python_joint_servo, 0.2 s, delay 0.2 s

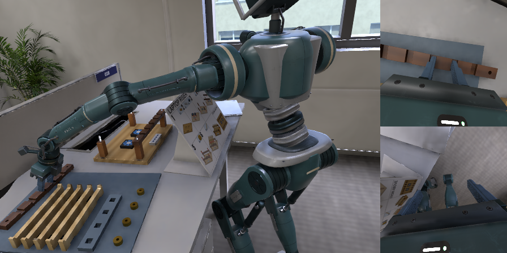R joints 90 44 -81 130 -84 97 -94, 327 -133 209, 0 0 -100, 0 -100 0, 110. L joints 79 85 -124 42 129 -36 -7, 308 824 33, 30 32 -90, 74 -67 1, 37. Torso joints 348. Base. Camera -681 700 605, 81 -40 -43, -48 -87 -9
right.servo_j([1.571, 0.760, -1.406, 2.262, -1.465, 1.698, -1.632])
right.gripper.move(0.110)
left.servo_j([1.382, 1.475, -2.161, 0.726, 2.257, -0.622, -0.114])
left.gripper.move(0.037)
torso.move(0.348)
base.move(0.000, 0.000, 0.000)

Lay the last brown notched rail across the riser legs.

right.servo_j([1.571, 0.761, -1.405, 2.263, -1.465, 1.698, -1.632])
left.servo_j([1.420, 1.496, -2.150, 0.748, 2.193, -0.640, -0.087])
left.gripper.move(0.024)
